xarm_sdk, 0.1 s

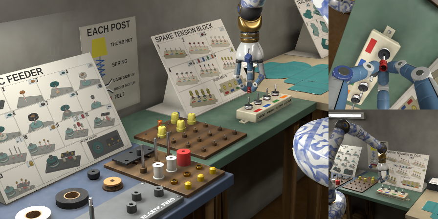R 448 -261 106, -1 0 -100, 97 -25 -1, 6, tips 0 -14 146, 11 8 146, -4 3 145. Base. Camera -34 1266 582, 44 -84 -32, -89 -45 -4
arm.set_servo_cartesian([447.6, -261.4, 106.1, -179.6, 0.0, 75.4])
arm.set_gripper_position(35)
arm.move_thumb(0.0, -14.3, 146.0)
arm.move_index(10.9, 7.6, 146.1)
arm.move_middle(-4.4, 2.5, 145.2)
base.move(0.0, 0.0, 0.0)

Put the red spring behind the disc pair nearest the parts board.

arm.set_servo_cartesian([448.2, -262.2, 106.2, -179.6, 0.0, 75.3])
arm.set_gripper_position(0)
arm.move_thumb(0.0, -10.6, 144.4)
arm.move_index(5.9, 1.9, 143.2)
arm.move_middle(-2.5, 1.7, 144.4)
base.move(0.2, -0.1, 0.0)
